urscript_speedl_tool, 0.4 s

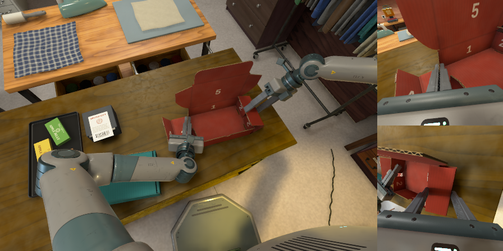R 313 696 407, -46 87 -14, 84 48 25, 68. L 35 743 370, 6 40 91, 100 0 -6, 2. Base. Camera 781, 5 91 42, 100 -5 0

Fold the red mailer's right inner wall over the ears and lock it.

speedl(in_tool([0.001, -0.004, 0.019, 0.38, 0.00, 0.00]), a=5) # right
rq_move(155) # right
speedl(in_tool([0.000, 0.001, 0.000, 0.00, 0.00, 0.00]), a=5) # left
rq_move(255) # left
set_base([-0.001, 0.000, 0.000])
